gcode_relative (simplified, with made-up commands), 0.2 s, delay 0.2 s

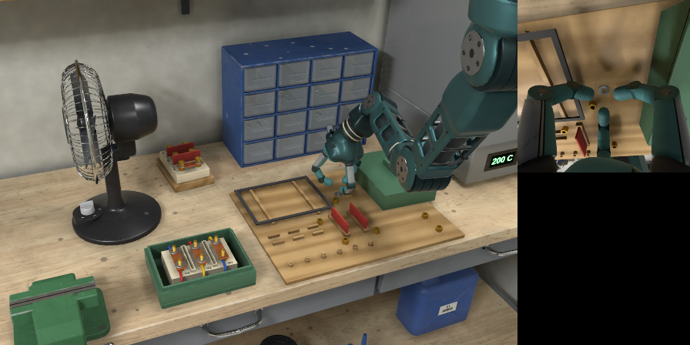R 449 -294 33, 0 0 -100, -94 -34 0, 32, tips 0 -24 136, 21 12 137, -21 12 137. Base. Camera -69 836 833, 48 -70 -53, -82 -57 2

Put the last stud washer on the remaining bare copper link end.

G91 G1 X-0.1 Y0.2 Z-8.7 A0.0 B0.0 C0.0 S31.8
